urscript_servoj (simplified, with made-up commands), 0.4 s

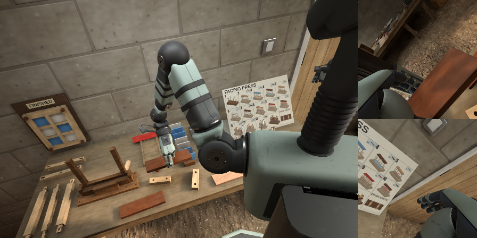R joints 146 28 39 96 47 -12 -25, 578 -207 326, 1 0 -100, 100 0 1, 81, tips 13 -10 103, 18 89 104, 3 90 105, -11 90 102. L joints 155 23 -44 125 16 -56 151, 183 430 173, 1 0 -100, 86 50 1, 50, tips 13 -8 105, 20 -71 105, 5 -71 105, -8 -36 47. Torso joints 749. Base. Camera -283 197 779, 75 25 -61, 23 -97 -12
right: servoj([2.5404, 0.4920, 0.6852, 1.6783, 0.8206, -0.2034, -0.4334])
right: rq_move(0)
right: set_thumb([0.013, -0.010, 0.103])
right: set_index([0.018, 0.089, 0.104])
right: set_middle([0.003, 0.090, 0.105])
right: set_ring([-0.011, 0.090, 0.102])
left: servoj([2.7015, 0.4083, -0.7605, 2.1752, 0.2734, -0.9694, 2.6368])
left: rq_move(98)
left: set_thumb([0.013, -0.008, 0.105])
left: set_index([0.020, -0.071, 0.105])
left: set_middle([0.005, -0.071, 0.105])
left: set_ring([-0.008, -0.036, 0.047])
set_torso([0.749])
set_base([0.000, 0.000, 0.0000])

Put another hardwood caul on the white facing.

right: servoj([2.5421, 0.4935, 0.6854, 1.6808, 0.8209, -0.2027, -0.4327])
left: servoj([2.6598, 0.4047, -0.3855, 2.0818, 0.2563, -1.0863, 2.9971])
left: rq_move(144)
left: set_thumb([0.014, -0.029, 0.102])
left: set_index([0.019, -0.060, 0.104])
left: set_middle([0.005, -0.061, 0.103])
set_base([0.000, 0.000, -0.0001])
